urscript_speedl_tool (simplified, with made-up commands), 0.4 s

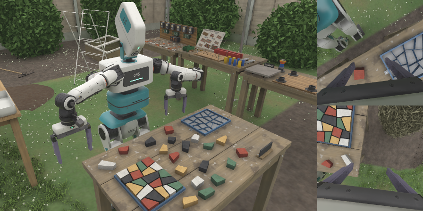R -359 675 813, 0 100 0, -75 0 -66, 128. L 121 776 1380, 0 100 0, 95 0 32, 118. Base. Camera 873, 1 47 88, 100 -1 0

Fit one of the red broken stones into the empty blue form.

right: speedl(in_tool([0.000, 0.000, 0.000, 0.00, 0.00, 0.00]), a=5)
right: rq_move(0)
left: speedl(in_tool([-0.134, -0.131, 0.054, 0.01, -0.01, 0.24]), a=5)
left: rq_move(114)
set_base([0.000, 0.000, 0.000])
